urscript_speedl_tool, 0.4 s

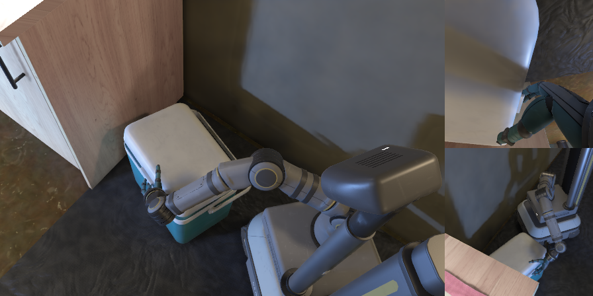R -130 1278 584, -7 16 98, -43 89 -18, 70, tips 13 -2 105, 18 80 105, 3 82 105. Camera 1638, 6 88 47, 100 -7 0

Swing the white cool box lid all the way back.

speedl(in_tool([0.000, -0.002, -0.001, 0.00, 0.00, 0.01]), a=5)
rq_move(42)
set_thumb([0.000, 0.000, 0.000])
set_index([0.000, 0.000, 0.000])
set_middle([0.000, -0.003, 0.002])
